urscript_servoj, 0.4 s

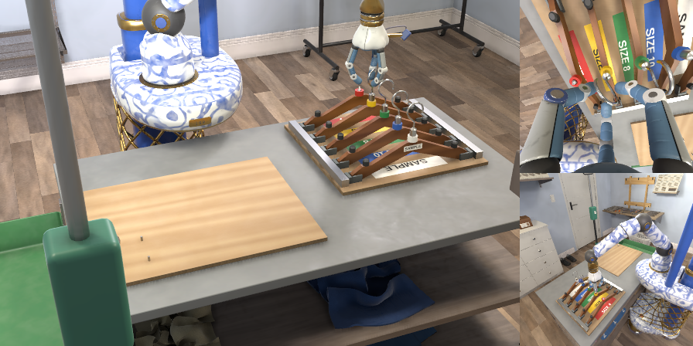R joints -70 39 -11 83 9 58 103, 305 474 167, 0 0 -100, 70 -72 0, 31, tips 0 -24 146, 20 11 146, -20 12 147. Torso joints 480. Base. Camera 1873 -360 921, -82 28 -51, 33 94 -2
servoj([-1.2208, 0.6870, -0.1939, 1.4498, 0.1485, 1.0193, 1.7893])
rq_move(200)
set_thumb([0.000, -0.024, 0.146])
set_index([0.020, 0.011, 0.146])
set_middle([-0.020, 0.012, 0.147])
set_torso([0.480])
set_base([0.000, 0.000, 0.0000])

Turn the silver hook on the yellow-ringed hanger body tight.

servoj([-1.2711, 0.6834, -0.2608, 1.4353, 0.1918, 1.0513, 2.0573])
set_thumb([0.000, -0.023, 0.147])
set_base([0.000, 0.000, 0.0001])
